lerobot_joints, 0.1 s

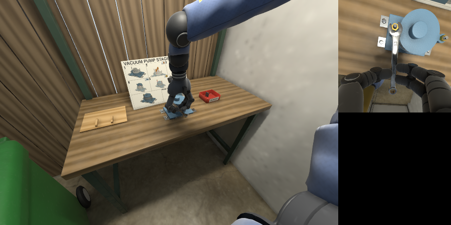R joints 140 33 -127 127 -65 26 -111, 602 -185 94, 2 -8 -100, 28 -95 9, 5, tips 0 -16 158, 15 12 160, -15 11 160. Torso joints 497. Base. Head -13 39. Camera 139 -24 473, 76 -17 -63, -22 -98 0
{"j1.pos": 140.0, "j2.pos": 32.7, "j3.pos": -127.5, "j4.pos": 127.2, "j5.pos": -65.5, "j6.pos": 26.5, "j7.pos": -110.8, "grip.pos": 3, "thumb_x.pos": 0.0, "thumb_y.pos": -16.1, "thumb_z.pos": 158.4, "index_x.pos": 15.2, "index_y.pos": 11.5, "index_z.pos": 160.4, "middle_x.pos": -15.2, "middle_y.pos": 11.3, "middle_z.pos": 160.4, "t1.pos": 496.6, "forward.pos": 0.0, "left.pos": 0.0, "turn_left.pos": 0.0, "pan.pos": -12.8, "tilt.pos": 39.0}

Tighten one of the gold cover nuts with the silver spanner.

{"j1.pos": 140.0, "j2.pos": 32.7, "j3.pos": -127.5, "j4.pos": 127.2, "j5.pos": -65.5, "j6.pos": 26.4, "j7.pos": -110.8, "grip.pos": 0, "thumb_x.pos": 0.0, "thumb_y.pos": -4.1, "thumb_z.pos": 151.3, "index_x.pos": 15.2, "index_y.pos": -0.4, "index_z.pos": 153.4, "middle_x.pos": -15.2, "middle_y.pos": -0.5, "middle_z.pos": 153.3, "t1.pos": 496.7, "forward.pos": 0.0, "left.pos": 0.0, "turn_left.pos": 0.0, "pan.pos": -12.7, "tilt.pos": 38.9}
